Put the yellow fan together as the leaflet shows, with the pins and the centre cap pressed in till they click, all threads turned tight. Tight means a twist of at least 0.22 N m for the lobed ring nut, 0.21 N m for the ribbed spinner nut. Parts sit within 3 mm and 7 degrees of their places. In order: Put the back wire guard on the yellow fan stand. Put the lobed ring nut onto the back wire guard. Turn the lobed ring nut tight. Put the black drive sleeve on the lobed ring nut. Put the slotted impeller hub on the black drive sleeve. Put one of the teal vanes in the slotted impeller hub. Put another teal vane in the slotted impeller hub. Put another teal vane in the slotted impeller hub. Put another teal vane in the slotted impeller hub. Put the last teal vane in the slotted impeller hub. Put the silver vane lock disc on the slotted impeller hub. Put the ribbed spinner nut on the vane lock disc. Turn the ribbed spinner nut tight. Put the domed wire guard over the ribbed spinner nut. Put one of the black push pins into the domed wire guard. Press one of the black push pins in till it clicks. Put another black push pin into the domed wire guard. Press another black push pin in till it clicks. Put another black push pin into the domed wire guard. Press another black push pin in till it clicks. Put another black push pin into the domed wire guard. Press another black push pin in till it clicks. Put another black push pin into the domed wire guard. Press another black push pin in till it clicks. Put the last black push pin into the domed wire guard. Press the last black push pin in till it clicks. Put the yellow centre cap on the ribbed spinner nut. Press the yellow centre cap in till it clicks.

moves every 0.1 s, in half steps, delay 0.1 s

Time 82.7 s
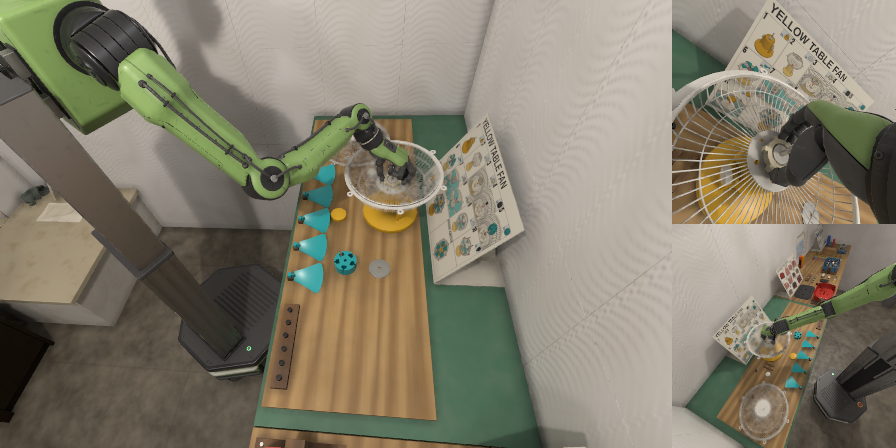C552 R530683431500600491598498480043t514517624i524573625m506578625r490540560e452635387

R498498499513532499500m500490498r500501498
R497500501507518500500
R499500502
Rm500491498r500501499
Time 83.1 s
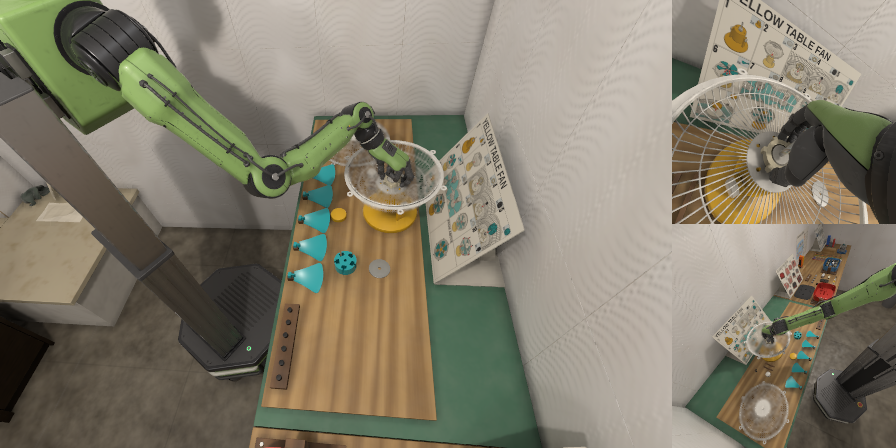C552 R530683431501600502590500457043t514517624i524572625m506577625r490541557e453635389

hold
hold
Rt501519496r500501499
hold
R500500504
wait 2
R498498503509524501500
R497498501516544501500
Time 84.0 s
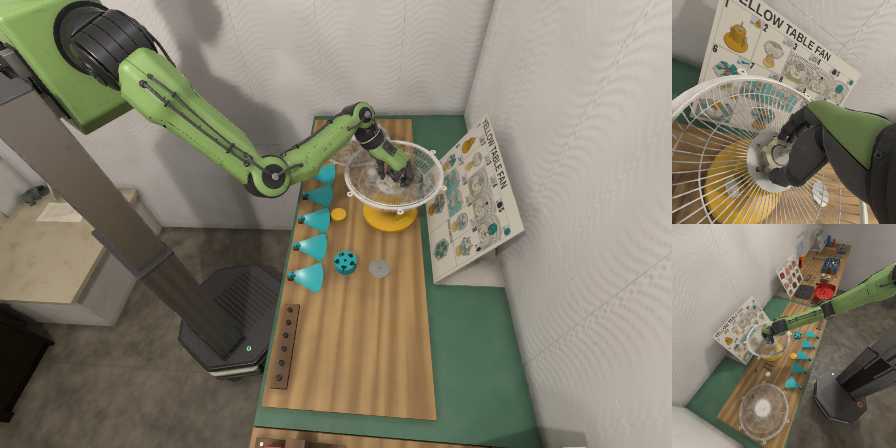C552 R530683431501600502590500457043t515516624i524572625m506577625r490543556e453635389

R497498501514544500500
R497498501509534501500
R494500501505520503500t506520497i499492499
R494500501t509520497
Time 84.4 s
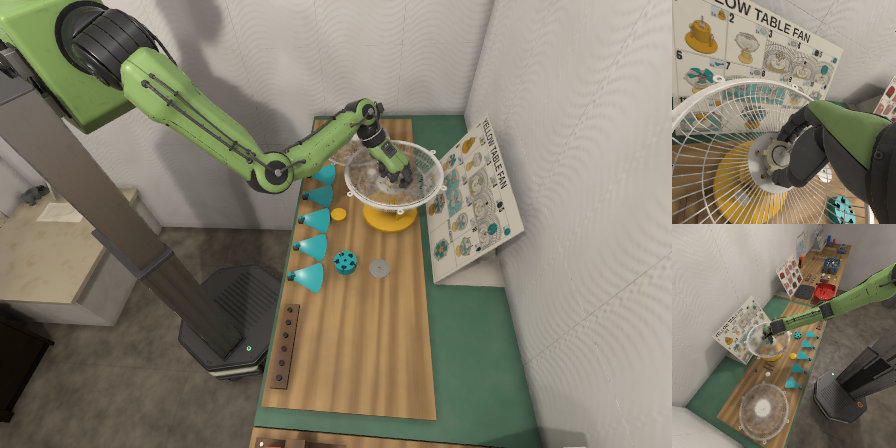C552 R530682431503599511575505434044t510516624i524571625m508578625r490543556e454634392

hold
hold
R498500503503514502500
R497500501505524503500
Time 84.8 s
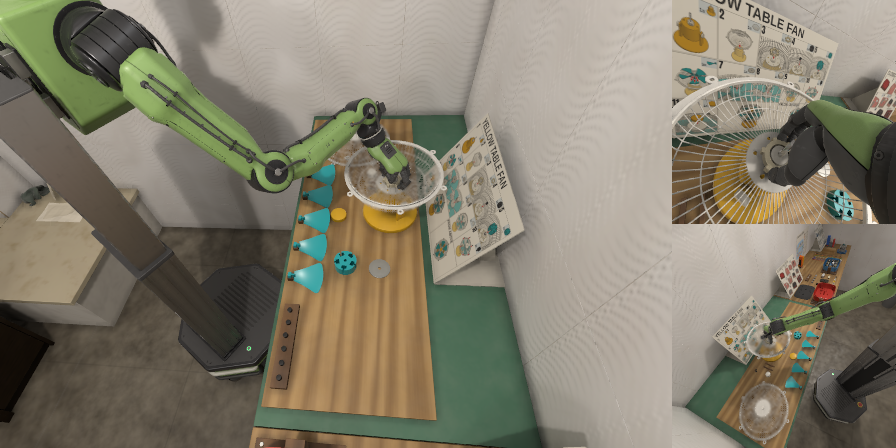C552 R529682430502599511573506432043t516516625i524572626m506577625r490543556e454634392

R497498501505524503500
R498498503503518502500t501520496i498491498
hold
R499500502
